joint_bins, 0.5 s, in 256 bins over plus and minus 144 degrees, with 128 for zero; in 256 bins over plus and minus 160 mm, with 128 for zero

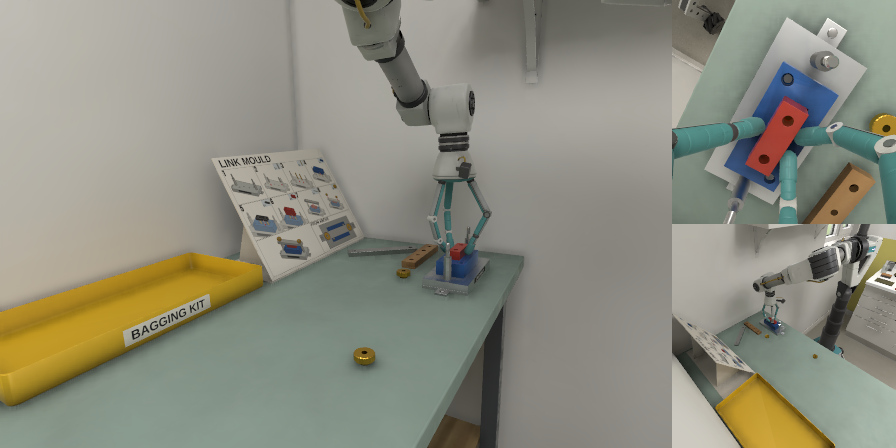R joints 106 55 105 108 -93 -61 -87, -98 -597 63, -1 3 -100, 28 -96 -4, 25, tips 0 -26 200, 10 11 198, -11 11 197. Torso joints 442. Base. Camera 626 -147 309, -64 -73 -22, -75 66 -4

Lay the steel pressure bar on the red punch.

128 127 123 124 131 127 145 99 128 117 128 146 135 130 111 135 130 128 128 128 128
